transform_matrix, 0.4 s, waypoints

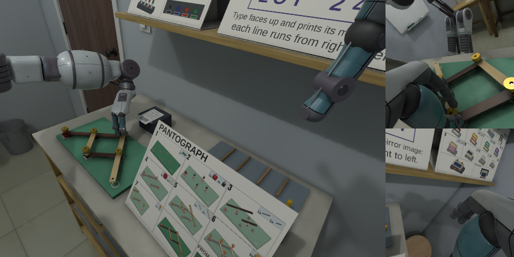R 590 -98 522, 0 -1 -100, 87 -50 0, 119, tips 21 -14 152, 30 130 154, 6 130 155. L 517 619 66, -4 -8 -100, 50 86 -9, 12, tips 31 -42 152, 34 -77 155, 8 -72 153. Base. Camera 334 -136 609, 48 66 -58, 83 -56 6
right matrix: 0.500 0.866 -0.003 0.590 0.866 -0.500 -0.008 -0.098 -0.008 0.002 -1.000 0.522; gripper: 0.119; thumb: 0.021 -0.014 0.152; index: 0.030 0.130 0.154; middle: 0.006 0.130 0.155
left matrix: -0.863 0.504 -0.042 0.517 0.505 0.859 -0.080 0.619 -0.004 -0.091 -0.996 0.066; gripper: 0.012; thumb: 0.031 -0.042 0.152; index: 0.034 -0.077 0.155; middle: 0.008 -0.072 0.153
base: 0.000 0.000 0.000

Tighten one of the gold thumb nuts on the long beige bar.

right matrix: 0.500 0.866 -0.003 0.590 0.866 -0.500 -0.007 -0.099 -0.008 0.001 -1.000 0.522
left matrix: -0.899 0.435 -0.043 0.516 0.437 0.896 -0.077 0.619 0.005 -0.088 -0.996 0.066; gripper: 0.000; thumb: 0.032 -0.042 0.152; index: 0.034 -0.076 0.155; middle: 0.008 -0.071 0.153
